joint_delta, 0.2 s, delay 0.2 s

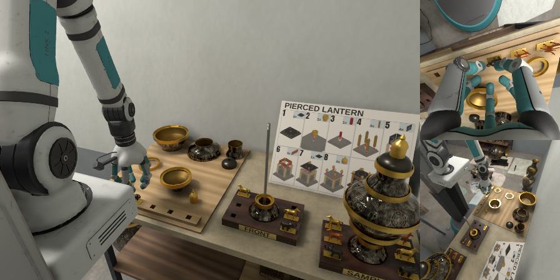R joints -15 21 141 -1 19 -1, 378 84 102, 0 -1 -100, 95 30 0, 38, tips 0 -27 147, 25 -8 147, 16 22 146, -16 22 146, -26 -8 147. Torso joints 760. Base. Camera -187 -435 641, 80 36 -48, 38 -92 -5

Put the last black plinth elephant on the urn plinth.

R500528494512477488501t500500500i499500500m500500500r500500500l501500500 B500500500
